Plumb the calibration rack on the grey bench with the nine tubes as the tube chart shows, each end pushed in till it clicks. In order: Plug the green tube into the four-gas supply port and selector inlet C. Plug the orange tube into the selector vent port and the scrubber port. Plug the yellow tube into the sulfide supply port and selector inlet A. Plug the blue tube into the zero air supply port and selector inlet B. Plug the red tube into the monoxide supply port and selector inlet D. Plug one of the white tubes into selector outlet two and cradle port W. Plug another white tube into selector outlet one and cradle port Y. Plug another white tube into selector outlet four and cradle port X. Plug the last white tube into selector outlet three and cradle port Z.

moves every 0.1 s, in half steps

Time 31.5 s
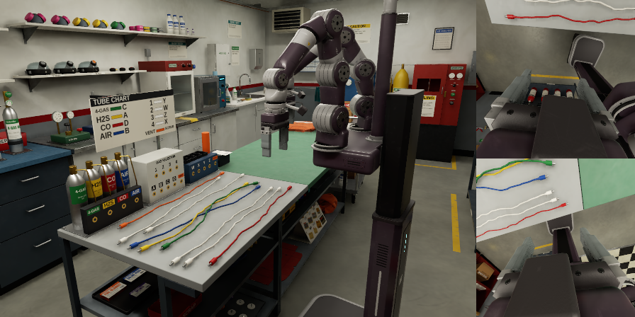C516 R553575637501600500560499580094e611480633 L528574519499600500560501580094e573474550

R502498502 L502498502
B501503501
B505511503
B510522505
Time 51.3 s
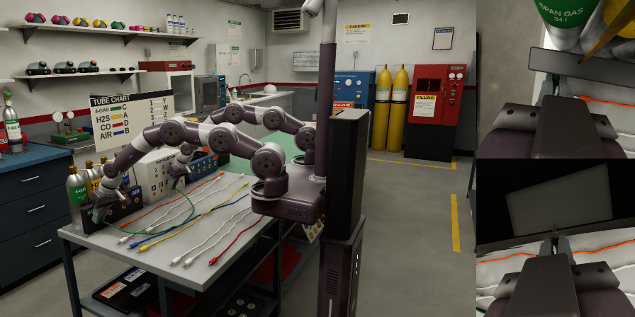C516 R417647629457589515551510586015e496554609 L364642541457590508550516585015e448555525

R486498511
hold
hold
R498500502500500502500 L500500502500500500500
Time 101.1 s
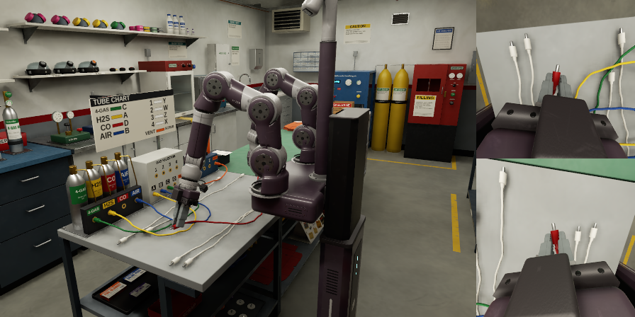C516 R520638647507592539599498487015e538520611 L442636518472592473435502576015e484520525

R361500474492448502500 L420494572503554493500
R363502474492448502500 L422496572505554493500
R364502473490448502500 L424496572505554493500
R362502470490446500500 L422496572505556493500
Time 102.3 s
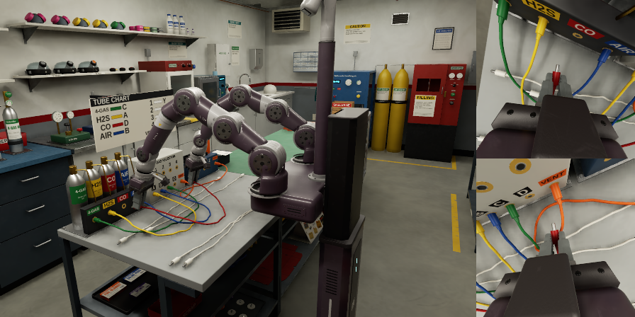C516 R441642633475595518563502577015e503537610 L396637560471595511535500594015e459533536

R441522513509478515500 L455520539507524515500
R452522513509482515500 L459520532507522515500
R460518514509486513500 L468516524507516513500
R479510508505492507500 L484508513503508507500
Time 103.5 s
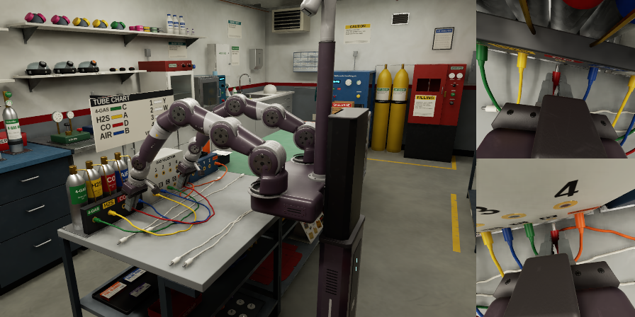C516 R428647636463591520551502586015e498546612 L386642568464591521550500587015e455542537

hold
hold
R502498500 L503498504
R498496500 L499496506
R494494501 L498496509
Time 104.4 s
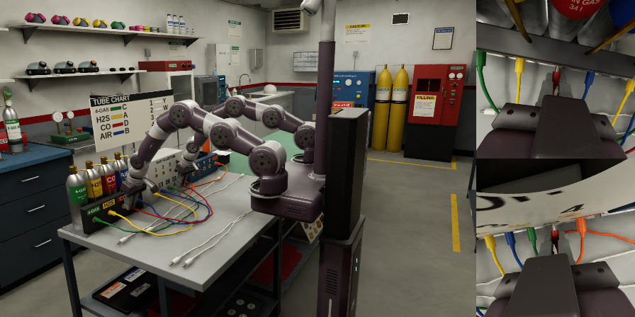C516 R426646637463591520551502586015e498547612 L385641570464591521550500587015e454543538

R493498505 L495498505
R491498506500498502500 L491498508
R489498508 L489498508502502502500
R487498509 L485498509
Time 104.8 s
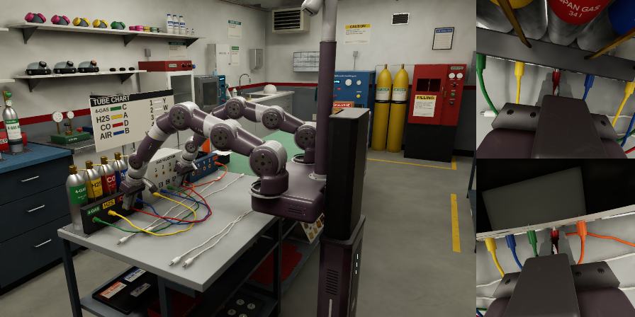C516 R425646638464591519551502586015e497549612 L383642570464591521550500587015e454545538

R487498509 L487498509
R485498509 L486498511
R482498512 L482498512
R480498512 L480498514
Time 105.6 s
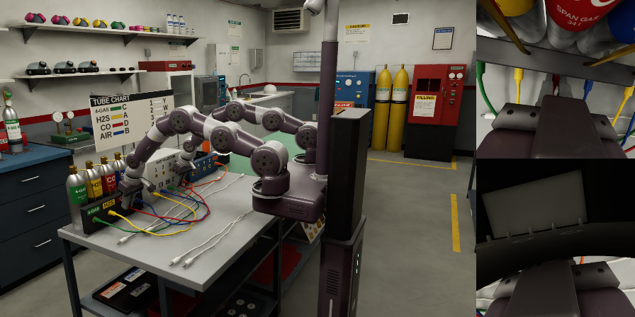C516 R423647639465592519551502586015e496552613 L382642571466592521550499586015e452548539

R489498506 L489496508
R493498505 L493496507
R496498503 L497496505
R500498500 L500496502
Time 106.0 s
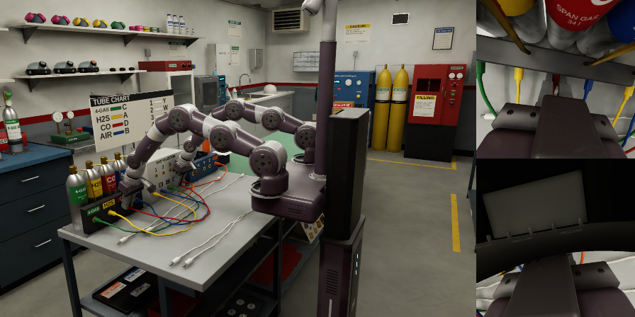C516 R423647639464591519550502586015e497551613 L382642571465591521550499586015e453547539

hold
L500496502
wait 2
R502498500500500500500
hold
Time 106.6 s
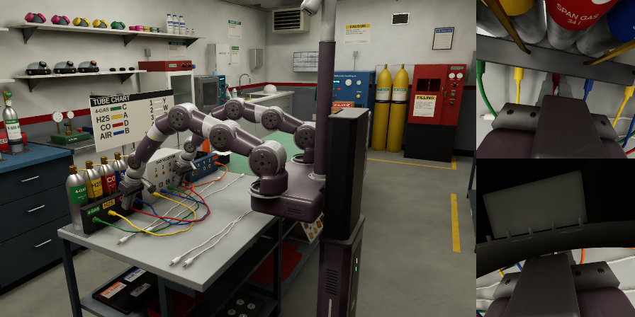C516 R423647639464591519551502586015e497550613 L382642571464591521550500586015e453546539

hold
hold
R502498500500500500510 L500496502500500502510
R502498500500500500508 L502496502500500502508
L502496502
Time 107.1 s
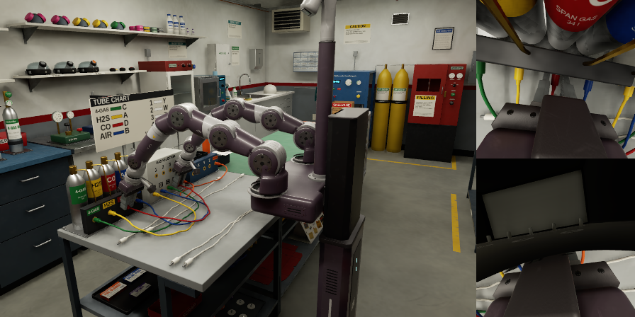C516 R423647639464591519551502586025e497550613 L382642571464591521550500586025e453546539

hold
R508492498500500502500 L506492497
R517480495 L515478491500498500500
R529468492500504500500 L528468484500494498500
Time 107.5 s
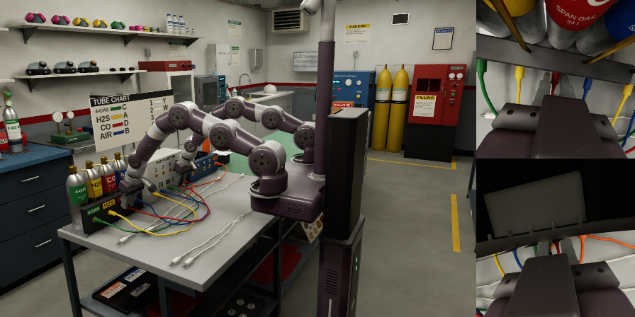C516 R424645638463591520551502586023e498547612 L383640571464591521550500587023e454543538

R544462496498512498500 L538464476499484494500
R560466507495522495500 L541466472497476493500
R574476524492534489500 L541474472496468489500
R585488541489544488500 L541484472495460487500
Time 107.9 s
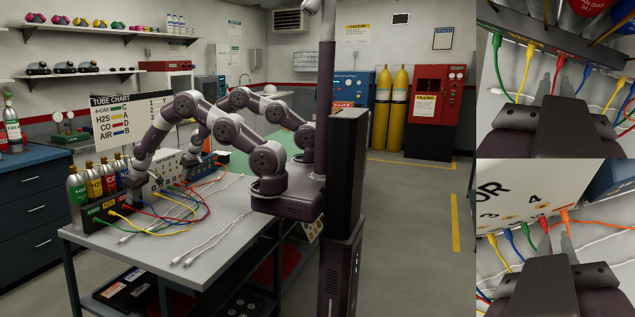C516 R434639639467592521560503580023e503537612 L390634566465592516538499592023e459534537

R589494550489552488500 L541494470495452487500
R595496557492556489500 L543496467494444489500
R598498565496558491500 L540500466495442493500
R601500570501558494500 L536504465495442497500
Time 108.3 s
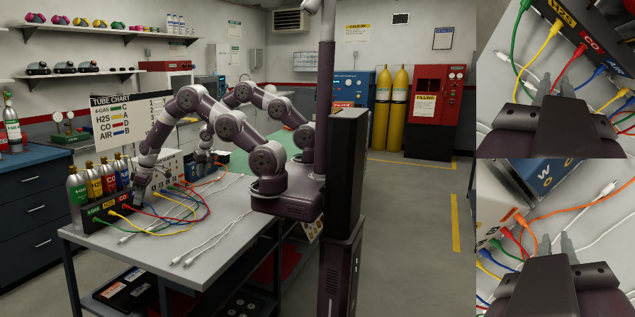C516 R452638649483595524585502552023e509532618 L398633560470595502503499600023e463530538

R600504574503558495500 L532508465494444501500
R599504579506558497500 L528510464495444505500
R597506581510556498500 L528512464494444509500
R599506583512558498500 L526512466494444509500
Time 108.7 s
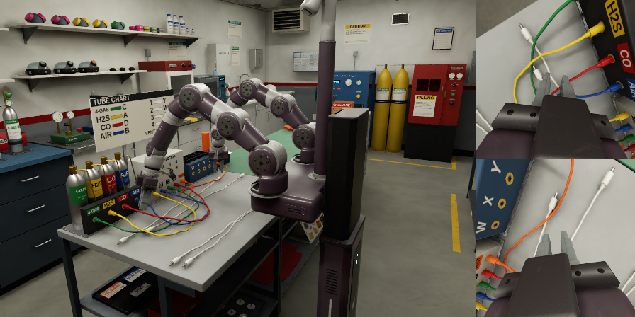C516 R475639667498595532600499509023e515531625 L405635551471594485458502591023e464530539

R597506581512558500500 L523514471496450509500
R593508580512554500500 L521514473496454509500
R588510577512552498500 L519514474495458507500
R573514563510544498500 L516516479495464507500
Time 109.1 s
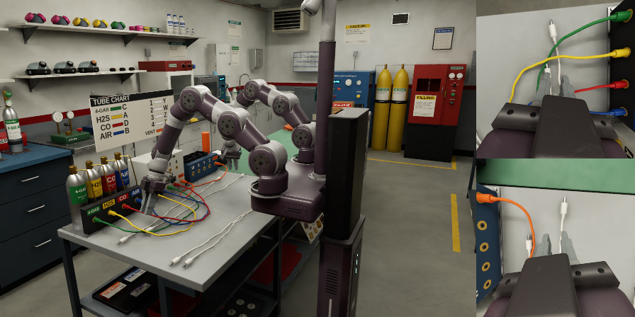C516 R494641684512592537595500470023e520533634 L409639546473592472430501571023e464532542

R551514545508532498500 L513520483497466507500
R531518533506524499500 L511520486497468505500
R519520527502518500500 L508522490498474502500
R514520520502514500500 L505522493498482502500
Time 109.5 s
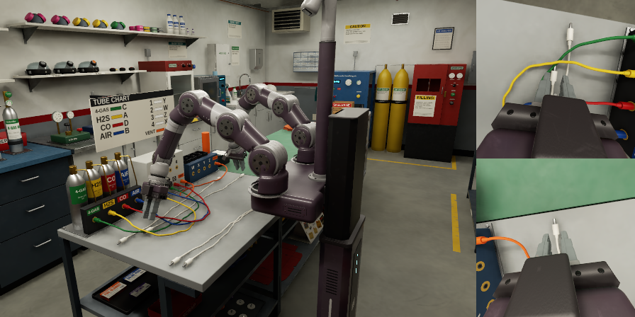C516 R501645692520591536588500452023e521538640 L411643543477591464415500553023e462536543

R508510511 L502512498
L502502498500498500500
hold
hold
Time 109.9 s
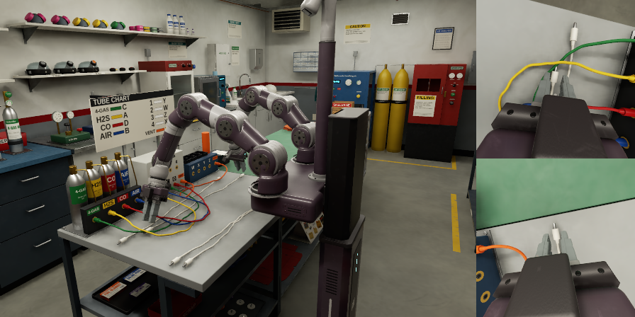C516 R502646693521591537586501449023e521540641 L411645543478590463413499550023e461538544

R502498498
hold
L500498500
hold
L500498498
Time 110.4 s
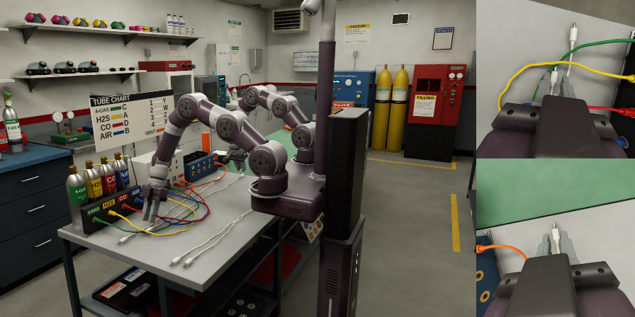C516 R502646693521591537586501449023e521540641 L411645543478590463413499550023e461538544

hold
hold
R500514502 L507512507
R501528504498500500500 L513524514502502498500
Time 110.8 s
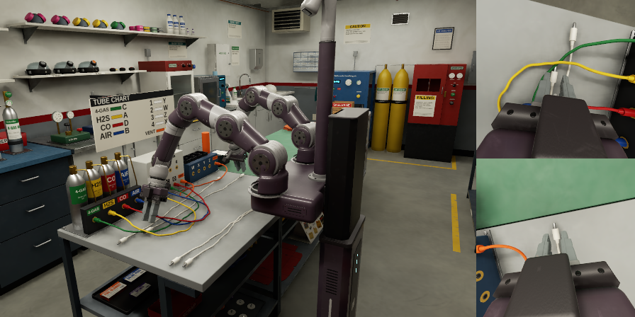C516 R502647693521591537586501449023e521541641 L411646543478590463413499550023e461539544

R500532502 L510532508
R500526500 L502534500
R502520498 L496524491
R502514498 L497514486
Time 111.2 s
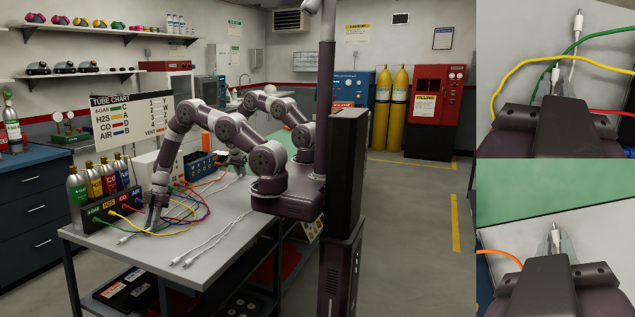C516 R502653694521591536586500449023e519545643 L412652544479591464414500551023e459543546

R502510498 L498508490
L501506496
hold
hold
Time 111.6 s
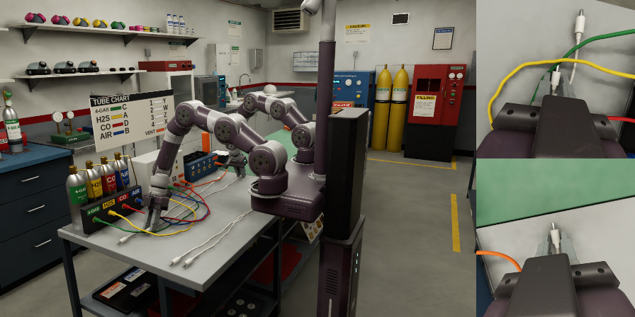C516 R502655694521591536586500449023e519547643 L411654543479591464414500551023e458544545

R502500498
R502500498500500500477 L502498500500500500477
hold
hold
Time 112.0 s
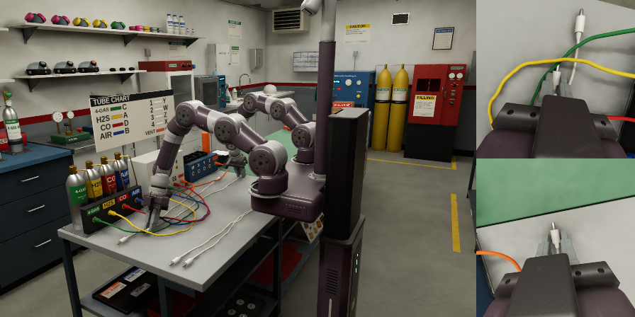C516 R502656694521591536586500449023e519547643 L411654543479591464414500551015e458544545

hold
hold
hold
hold
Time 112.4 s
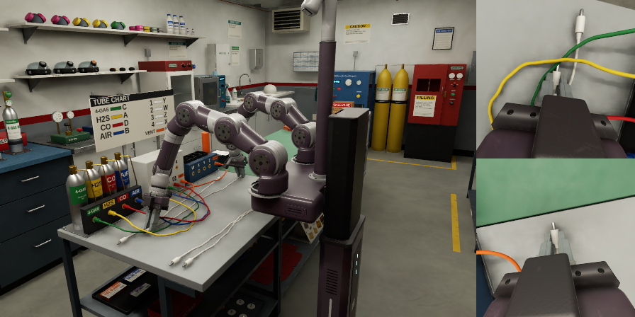C516 R502656694521591536586500450015e519547643 L411654543479591464414500551015e458545545

hold
hold
R502498500
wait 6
R499488496500498500500 L510490510
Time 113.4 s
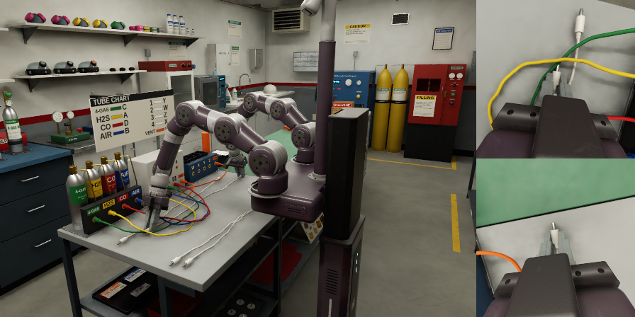C516 R502655694521591536586500449015e519547643 L411654543479591464414500551015e458544545

R499476494 L519476523500502502500
R497454486500492500500 L524454532500508500500
R492438479500484500500 L525438536500516500500
R479432467498472498500 L524430540502526498500
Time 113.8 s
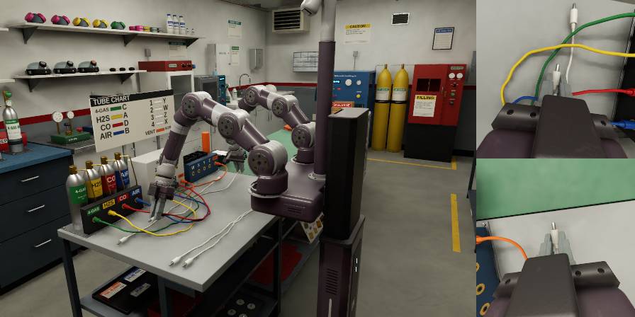C516 R501647692518591537589500455015e521539640 L415646550476591465417499556015e464537548

R468440461496460499500 L521430547504534497500
R460458461494452499500 L518440562503544495500
R452474462493450497500 L519450576505550493500
R450488463491450498500 L518462584507552493500
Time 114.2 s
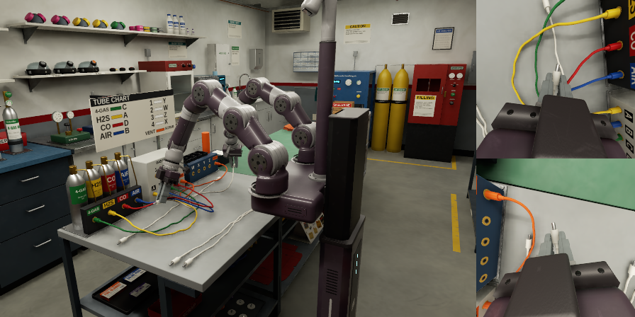C516 R491638683506592538600498491014e522531633 L420632565468592478442500581015e473527549

R448492461491448498500 L519466588509556492500
R446496462492448500500 L521470586509556492500
R443498460492446500500 L521468590509556492500
R445498458491446498500 L519470588508554490500
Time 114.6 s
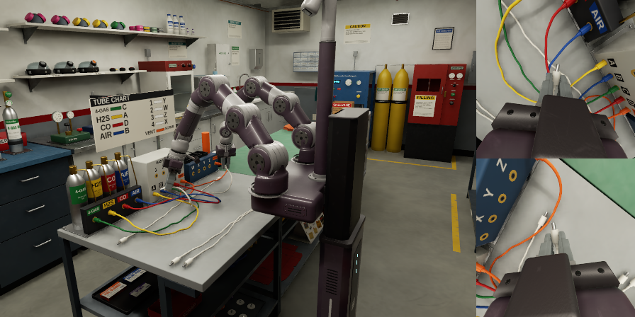C516 R481637676495594533597497525014e520529630 L424626581467594493474498597015e479523551

R445498458491446498500 L519472588508554490500
R444500462492446500500 L519472588509554492500
R445502466494448501500 L517472586509552494500
R448504471496456503500 L509482578508546498500
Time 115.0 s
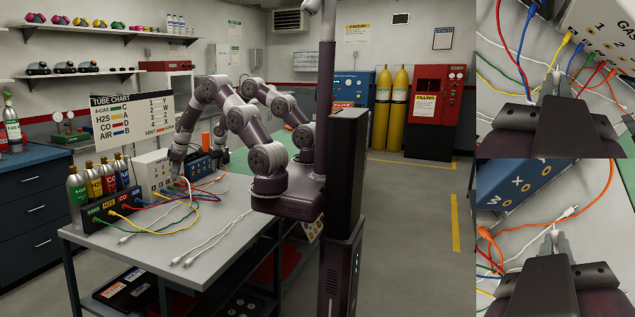C516 R469637668485596524580497560014e516530628 L427621600473596510513494599015e481523554

R451506479499464504500 L498492565508540500500
R453510487501468506500 L490500555507532505500
R454512493503470507500 L486504543507524507500
R451516499506474509500 L479512541508520511500
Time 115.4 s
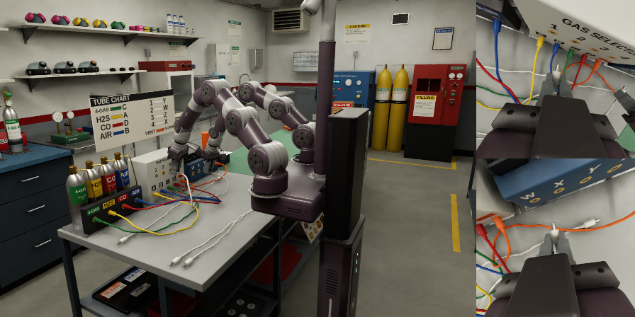C516 R457640666475595520561499579014e513534628 L425621614473594521539490592015e480527558

R450518504508476511500 L473514540509520513500
R454518507509480513500 L472518534507518513500
R463514507507486513500 L474516525506512511500
R478508504503492507500 L485508515503506507500
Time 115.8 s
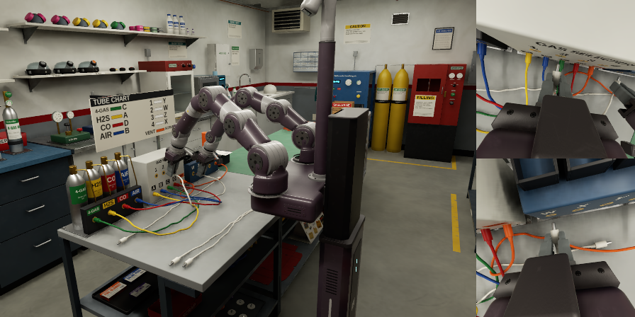C516 R448644667466592521551500586014e510540630 L420624620469591528549490586015e477533561

hold
L502498498
hold
hold
hold
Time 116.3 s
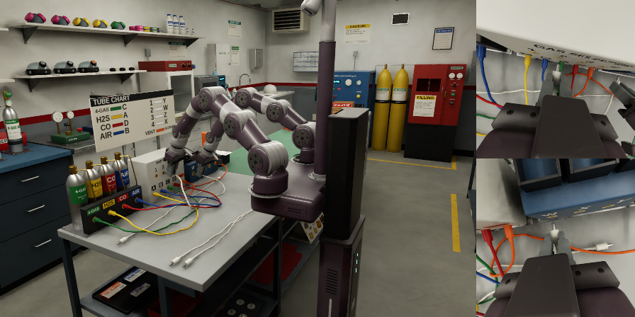C516 R448644667465591521550500587014e509541630 L419624621468590528550491586015e477534561

hold
hold
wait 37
R498496500 L498498500
R496496501 L494498503
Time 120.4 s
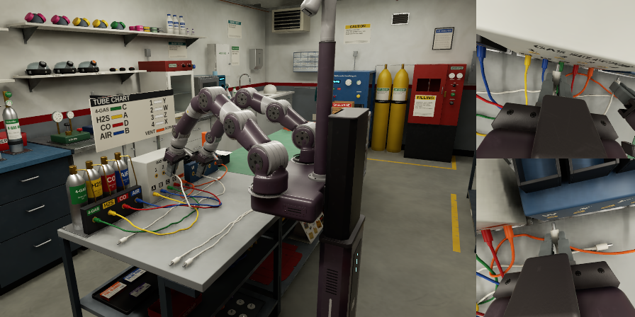C516 R447644667465591521550500587014e509541630 L419624621468590528550491586015e477534561

R494496501 L493498505
R493496503 L491496506
R493498503 L493496505
R494498503 L494498503
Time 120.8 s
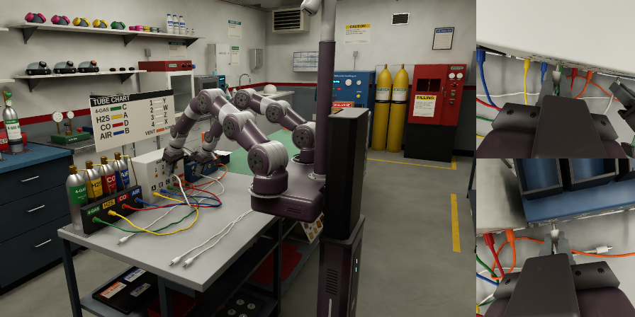C516 R446644668465591520550500587014e509542630 L417624623468591528550491586015e476536562

R494496503 L494498503
R493496503 L493498503502500500500
R491498504 L491498504
R487496505 L489498506
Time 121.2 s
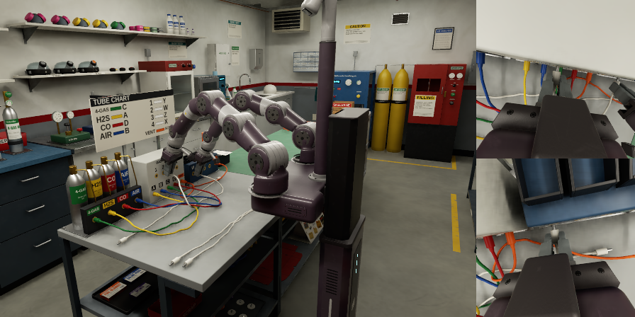C516 R444644669466592520550500587014e508544631 L416624623469591528550490586015e475538562

R487496505 L487498509
R483496507 L485498509
R485496507 L485498509
R481496508 L484498511
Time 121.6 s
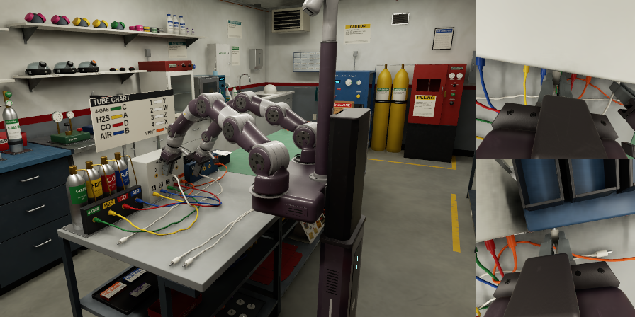C516 R443644670466592520550500587014e507546631 L414624624469591528550491586015e473540563

R480496510 L480498512
R478496510503500506500 L478498514
R480496510 L482498512
L480498512
